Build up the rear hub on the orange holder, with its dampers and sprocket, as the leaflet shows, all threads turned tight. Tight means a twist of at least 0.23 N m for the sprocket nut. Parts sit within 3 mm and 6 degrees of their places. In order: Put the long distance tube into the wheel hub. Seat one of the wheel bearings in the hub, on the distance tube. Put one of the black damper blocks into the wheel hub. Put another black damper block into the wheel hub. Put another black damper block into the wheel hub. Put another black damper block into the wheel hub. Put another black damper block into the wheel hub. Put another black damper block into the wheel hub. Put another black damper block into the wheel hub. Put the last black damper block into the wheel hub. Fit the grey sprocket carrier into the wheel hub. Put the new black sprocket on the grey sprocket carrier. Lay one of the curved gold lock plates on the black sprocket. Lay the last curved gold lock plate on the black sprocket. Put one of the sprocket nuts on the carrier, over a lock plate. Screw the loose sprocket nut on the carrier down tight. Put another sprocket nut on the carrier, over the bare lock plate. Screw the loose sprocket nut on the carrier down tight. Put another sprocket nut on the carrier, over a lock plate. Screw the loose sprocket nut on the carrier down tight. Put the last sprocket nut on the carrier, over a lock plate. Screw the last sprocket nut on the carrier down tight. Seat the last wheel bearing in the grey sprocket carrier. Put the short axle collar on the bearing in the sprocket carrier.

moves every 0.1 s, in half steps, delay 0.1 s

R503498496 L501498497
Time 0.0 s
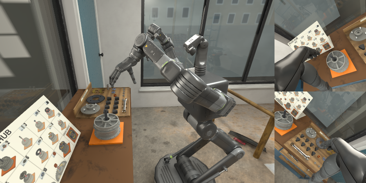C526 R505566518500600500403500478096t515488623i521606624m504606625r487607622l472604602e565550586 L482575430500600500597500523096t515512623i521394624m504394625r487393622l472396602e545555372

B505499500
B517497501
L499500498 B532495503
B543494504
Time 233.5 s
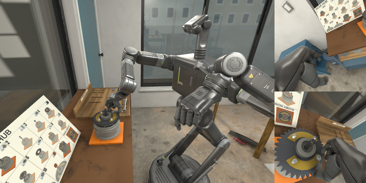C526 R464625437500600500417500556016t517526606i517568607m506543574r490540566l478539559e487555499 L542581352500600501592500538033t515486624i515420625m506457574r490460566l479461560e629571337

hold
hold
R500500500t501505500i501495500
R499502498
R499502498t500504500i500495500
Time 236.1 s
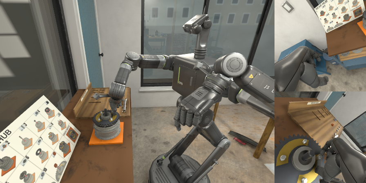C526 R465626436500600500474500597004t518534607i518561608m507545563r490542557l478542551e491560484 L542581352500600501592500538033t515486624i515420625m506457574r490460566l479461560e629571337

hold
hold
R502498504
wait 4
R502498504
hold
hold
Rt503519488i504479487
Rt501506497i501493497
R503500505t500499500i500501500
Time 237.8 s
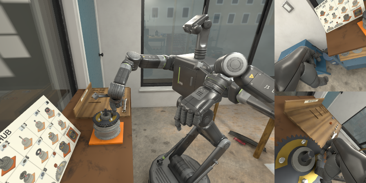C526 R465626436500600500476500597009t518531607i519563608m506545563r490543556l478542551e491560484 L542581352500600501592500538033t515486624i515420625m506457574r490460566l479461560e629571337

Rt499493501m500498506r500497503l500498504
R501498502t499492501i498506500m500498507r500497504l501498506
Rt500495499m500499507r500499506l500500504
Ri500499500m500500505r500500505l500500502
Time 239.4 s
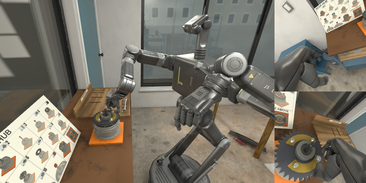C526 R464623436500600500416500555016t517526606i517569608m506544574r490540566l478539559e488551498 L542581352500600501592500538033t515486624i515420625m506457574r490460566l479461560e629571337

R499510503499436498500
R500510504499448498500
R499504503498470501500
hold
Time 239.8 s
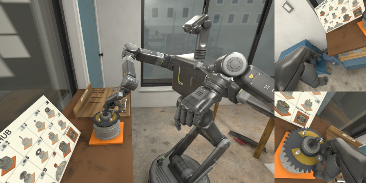C526 R464625437500600500402500522016t517526606i517569608m506544574r490540566l478539559e487550506 L542581352500600501592500538033t515486624i515420625m506457574r490460566l479461560e629571337

R501498502
hold
Ri500499500
R499500503t501505500i501495500
hold
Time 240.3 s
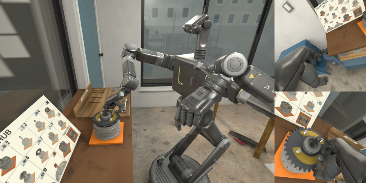C526 R464625436500600500402500521015t517526606i517568608m506544574r490540566l478539559e487550506 L542581352500600501592500538033t515486624i515420625m506457574r490460566l479461560e629571337

R500502500i500495500
Ri500495500
R501502502t500501500i500495500
Rt500502500i500499500
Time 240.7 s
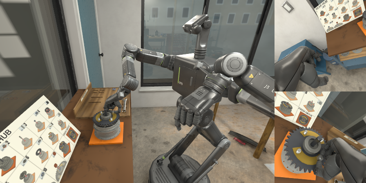C526 R464626436500600500402500522007t518531607i518561609m507544574r490540566l478539559e486551506 L542581352500600501592500538033t515486624i515420625m506457574r490460566l479461560e629571337

Rt500503500
R504500503t500499500i501498499
R502500504500506500500t501510494i503487493m500500498r500500499l501500499
R502500504500516500500t502521487i505478485m500500497r500500497l501500497
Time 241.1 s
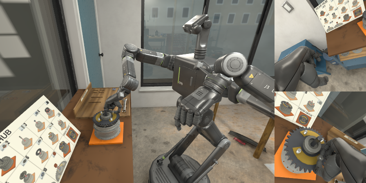C526 R464626436500600500403500523005t518533606i519561608m507544573r490540566l479539559e486551506 L542581352500600501592500538033t515486624i515420625m506457574r490460566l479461560e629571337

R503500501500522500500t503526483i505474480m500500497e504498478
R504500503500524500500m500500497r500500497l501500497
R504500503500524500500t505527482i506473480m500500497r500500497
R504500504499524498500t505526482m500500497l501501498
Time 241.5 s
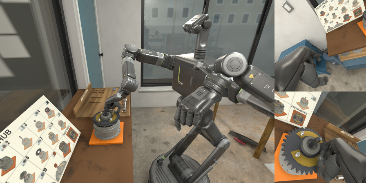C526 R464626436500600500407500538004t517534606i519561608m507544569r490540562l479539556e487551502 L542581351500600501592500538033t515486624i515420625m506457574r490460566l479461560e630570337

R504500504499526498500m500500497r500500497l500500498
R504500504502526499500
R504500504500520500500i506472479m500500497r500501497l500500498
hold
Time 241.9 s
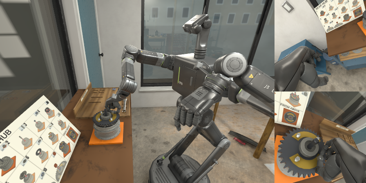C526 R464626436500600500414500552004t516534606i518561609m507544566r490540559l479539553e488552498 L542581351500600501592500538033t515486624i515420625m506457574r490460566l479461560e629570337

Rm500500497
Rm500501498r499501499l500501499
hold
R503500505502504499500
R503500505502514499500r500501499l500501499
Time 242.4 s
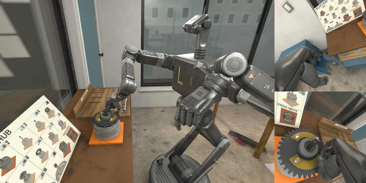C526 R464626436500600500415500553004t517534606i519561609m507545563r490541557l479540552e488553498 L542581352500600501592500538033t515486624i515420625m506457574r490460566l479461560e629570337

R504500504499524498500
R505500506499528498500
R505500506499530498500
R505500506500530500500e507502479
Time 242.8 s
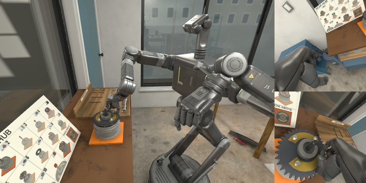C526 R464626436500600500424500565004t517534606i519561609m507545563r490542556l478541551e488554495 L542581351500600501592500538033t515486624i515420625m506457574r490460566l479461560e630570337

R504500504500530500500
R504500504500530500500
R505500506499532498500
R505500506499532498500
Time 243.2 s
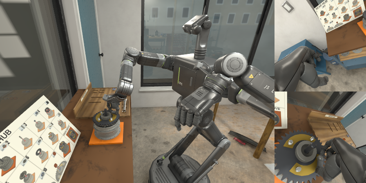C526 R464626436500600500438500578005t516534607i519561609m507545563r490542556l478541551e489555491 L542581352500600501592500538033t515486624i515420625m506457574r490460566l479461560e629571337

R505500506500530500500
R505500506500522500500
R507500505499516498500
R507500505499514498500
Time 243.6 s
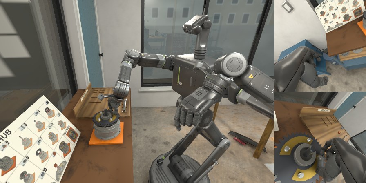C526 R464626436500600500452500588005t515534607i519561609m507545563r490542556l478541551e490557488 L542581351500600501592500538033t515486624i515420625m506457574r490460566l479461560e629571337

R507500505500512500500
R507500505500512500500
R507502505499512498500t508526481r500501499
hold
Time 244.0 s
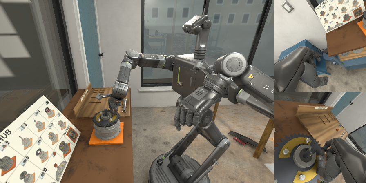C526 R464626436499600500458500591005t515534607i519561609m507545563r490542556l478541551e490558487 L542581352500600501592500538033t515486624i515420625m506457574r490460566l479461560e629571337

hold
R502498504500500500500
hold
hold
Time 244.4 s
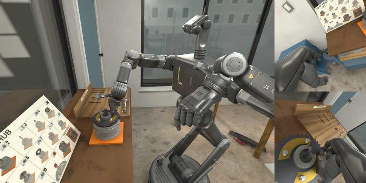C526 R464626436500600500459500591005t515534607i519561609m507545563r490543556l478541551e490558487 L542581352500600501592500538033t515486624i515420625m506457574r490460566l479461560e629571337

hold
hold
R501498502500500500500
hold
hold
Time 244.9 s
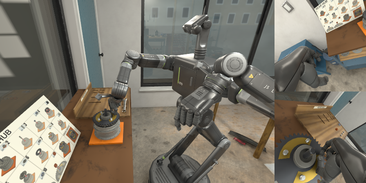C526 R464626436500600500458500591005t515534607i519561609m507545563r490543556l478541551e491558487 L542581352500600501592500538033t515486624i515420625m506457574r490460566l479461560e629571337

hold
R501498502500500500500
hold
Rt509526481
hold
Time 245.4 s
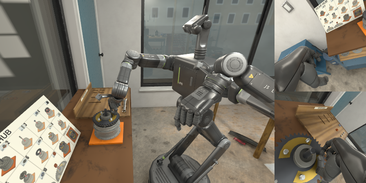C526 R464626436500600500457500590005t515534607i519561609m507545563r490543556l478541551e491558487 L542581352500600501592500538033t515486624i515420625m506457574r490460566l479461560e629571337

R502498504t507521487i504478485
R504500504499506498500t503508496i501491496
R507500505499508498500t500499500i500501500
R507500505499508498500
Rt500498500i500502500
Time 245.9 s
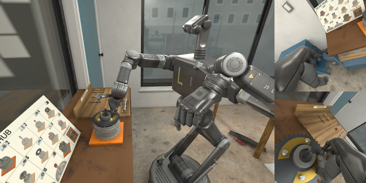C526 R465626436500600500460500591006t516533607i519562609m507545563r490543556l478541551e490558487 L542581352500600501592500538033t515486624i515420625m506457574r490460566l479461560e629571337

Rt500497500i500503500
Rt499494500i499507500m500499502r500499502l500499501
Rt500494500i498508500m500499505r500497503l501498503
Rt501496500i498507500m500498507r500498506l501499505
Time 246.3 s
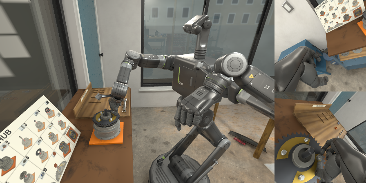C526 R465626436501600500460500592015t515527607i518568608m507544565r490541557l478540552e490559487 L542581352500600501592500538033t515486624i515420625m506457574r490460566l479461560e629571337

Rm500499507r500499504l500499503
Ri499500500m500500506l500500502
Rt501500500i500498500r500501504l500500502
Ri500497500r500500504
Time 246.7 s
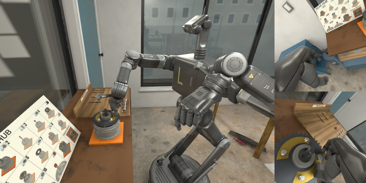C526 R465626436501600500461500592017t516525607i517570608m507543573r490540562l478539556e490559487 L542581352500600501592500538033t515486624i515420625m506457574r490460566l479461560e629571337

Rr500501503
R502494504r500500502l500500502
R502482504m500500501
R500464504
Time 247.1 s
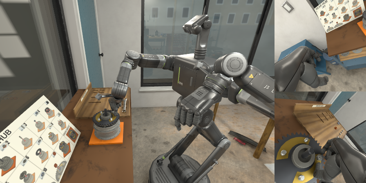C526 R465625436500600500461500592016t517525607i517569608m507543574r490540566l478539558e490558487 L542581352500600501592500538033t515486624i515420625m506457574r490460566l479461560e629571337

R499434507l501500501e509454504
R495410516e513430513
R481416543500494500500e505434540
R470442578500488500500e489452572
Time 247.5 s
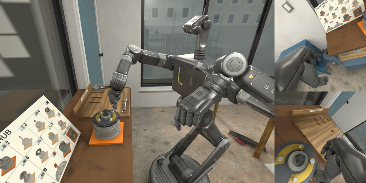C526 R463610439500600500459500591016t517525607i517568608m507543574r490540566l479539559e492547491 L542581351499600501592500538033t515486624i515420625m506457574r490460566l479461560e629571337

R472482608500476500500e487456607
R481508623500464500500e492456627
R497528631500456500500e497474640
R507532633500450500500e499498655
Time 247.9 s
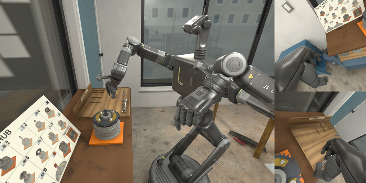C526 R459610462500600500440500580016t517525607i517568608m507543574r490540566l479539559e489539516 L542581352500600501592500538033t515486624i515420625m506457574r490460566l479461560e629571337

R512534631500448500500e509516661
R513534628502446499500e524524663
R513534628502446499500e541540665
R513534628500448500500e559568674
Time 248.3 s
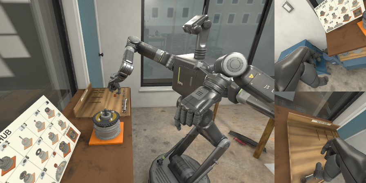C526 R461617488500600500415500552016t517525607i517568608m507543574r490540566l479539559e494544549 L542581352499600501592500538033t515486624i515420625m506457574r490460566l479461560e629571337

R514536630500448500500e583588678
R512534631500448500500
R512536631500448500500
R512536626500448500500
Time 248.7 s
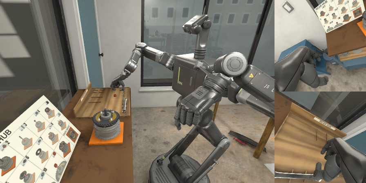C526 R463625514501600500402501519016t517525607i517568608m507543574r490540566l479539559e514562583 L542581352499600501592500538033t515486624i515420625m506457574r490460566l479461560e629571337

R513536628500446500500
R511536629501446502500e667592569
R509534630501448502500e651564543
R510534627503450501500e623540523
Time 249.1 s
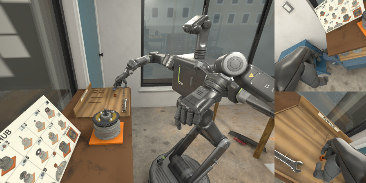C526 R466632540500600500402500482016t517525607i517568608m507543574r490540566l479539559e546581599 L542580352499600501592500538033t515486624i515420625m506457574r490460566l479461560e629571337

R508532623501450502500e595528511
R509538625500450500500e569522503
R507540615500460500500e545520500
R506546600501472502500
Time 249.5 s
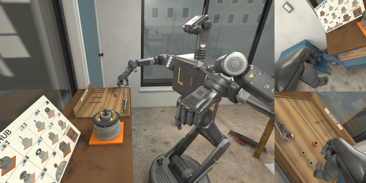C526 R467639564500600499412500452016t517525607i517568608m507543574r490540566l479539559e561586600 L542580352499600501592500538033t515486624i515420625m506457574r490460566l479461560e629571337

R504548565503484501500
R503540528
R499522503
R499508498
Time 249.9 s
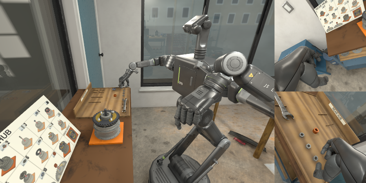C526 R468647573500600500416500446016t517525607i517568608m507543574r490540566l479539559e562587600 L542580352499600500592500538033t515486624i515420625m506457574r490460566l479461560e629571337

hold
hold
R499500498500498500500
hold
hold
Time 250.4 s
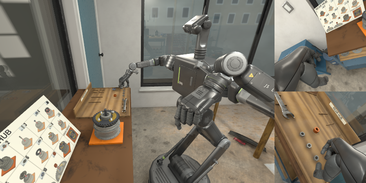C526 R468648573499600500416500446016t517525607i517568608m507543574r490540566l479539559e562587600 L542580352499600500592500538033t515486624i515420625m506457574r490460566l479461560e629571337

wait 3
R497498495
R496498493
hold
hold
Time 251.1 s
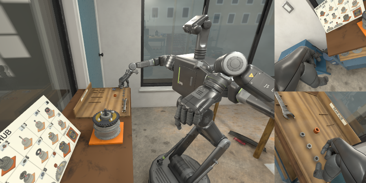C526 R468647572499600500416500445016t517525607i517568608m507543574r490540566l479539559e562587600 L542580352499600500592500538033t515486624i515420625m506457574r490460566l479461560e629571337

hold
R497506499
R496514497
R496524497499500498500
R496530497
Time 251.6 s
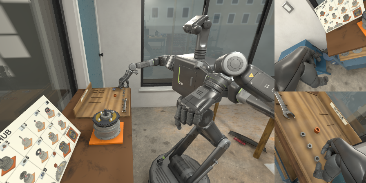C526 R467649572500600500416500445016t517525607i517568608m507543574r490540566l479539559e561587600 L542580352499600500592500538033t515486624i515420625m506457574r490460566l479461560e629571337

R497528499
R497520499
hold
R499502498
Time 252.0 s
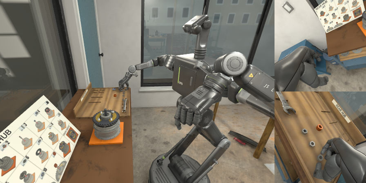C526 R467655572500600500416500445016t517525607i517568608m507543574r490540566l479539559e559587600 L542580352499600500592500538033t515486624i515420625m506457574r490460566l479461560e629571337

hold
hold
Rt501505500i501495500
hold
Rt500504500i500495500
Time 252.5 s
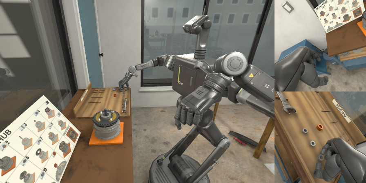C526 R467655572500600500416500445011t518529607i518565608m507543574r490540566l479539559e559587600 L542580352499600500592500538033t515486624i515420625m506457574r490460566l479461560e629571337

Rt500502500i501495500
Ri501495500
Rt500502500i501495500
Rt500499499i500499499
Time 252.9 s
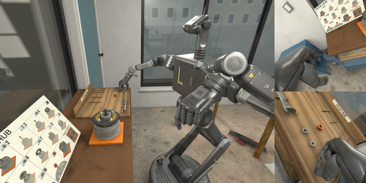C526 R467655572500600500416500445007t518530607i519560608m507543574r490540566l479539559e559587600 L542580352499600500592500538033t515486624i515420625m506457574r490460566l479461560e629571337

Rt500502498i500498498m500500499r500500499l500500499
Rt500505497i500496497m500500497r500500497l500500497
Rt501506498i501495498
Ri501493497m500500497r500500497l501500497
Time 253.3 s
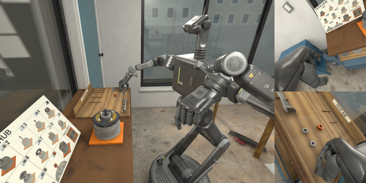C526 R467655572500600500416500445005t518532606i518560608m507544572r490540564l479540557e559587600 L542580352499600500592500538033t515486624i515420625m506457574r490460566l479461560e629571337

Rt500505498i501493497m500500497r500500497
R499490498m500500497r500500497l501501498e506506499
R499476498m500500497r500500497l500500498e506506499
R496454488e507498501
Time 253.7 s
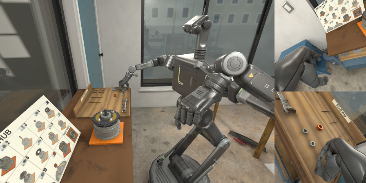C526 R467653572500600500416500446005t518532606i518560608m507544568r491540560l479540554e560588600 L542580352499600500592500538033t515486624i515420625m506457574r490460566l479461560e629571337

R495430469m500500497r500501497l500500498e501490502
R493424437500498500500e487484502
R489436403502494499500m500500497l500501498e470480502
R489456380502490499500r499501498e450482498
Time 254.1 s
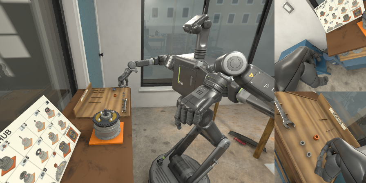C526 R466640561500600500417500444005t518532606i518560608m507544565r491541558l479540552e558585600 L542581352499600500592500538033t515486624i515420625m506457574r490460566l479461560e629571337

R487462372500490500500
R487466372499488498500m500501498r499501499l500501499
R489466371499488498500
R488466369500488500500
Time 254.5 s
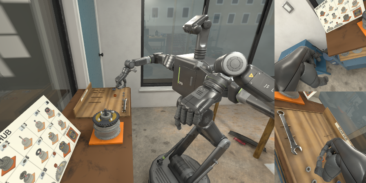C526 R464633536501600501422501438005t518532606i518560608m507545563r490542556l478542551e544579598 L542580352499600500592500538033t515486624i515420625m506457574r490460566l479461560e629571337

R487466368498488501500
R487466372498488501500
R487466372500488500500
R487466372500488500500e400450438
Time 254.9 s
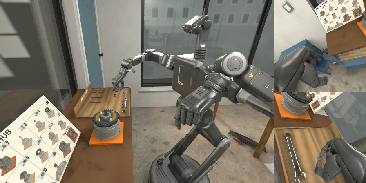C526 R462626510500600500427501431005t518532606i518560608m507545562r490542556l478542551e524571590 L542581352500600500592500538033t515486624i515420625m506457574r490460566l479461560e629571337

R487466372500488500500e405444431
R488466374498488501500
R489466371498488501500
R490464373498488501500
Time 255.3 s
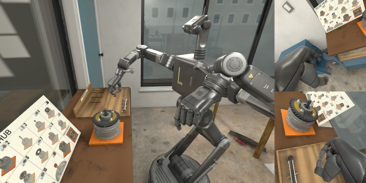C526 R460619484500600500433500425005t518532606i518560608m507545562r490542556l478542551e505560574 L542581352500600501592500538033t515486624i515420625m506457574r490460566l479461560e629571337

R490466373500488500500
R487466372500488500500e438458390
R483468377498488501500
R469470377498488501500
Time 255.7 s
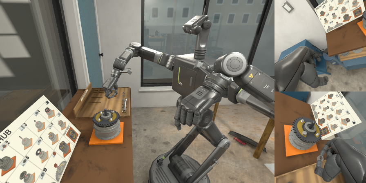C526 R457613458500600501440501420005t518532606i518560608m507545562r490542556l478542551e492553552 L542581352500600501592500538033t515486624i515420625m506457574r490460566l479461560e629571337

R453484385498492501500
R444506403498494501500
R446536429e476524416
R461552459e485524443
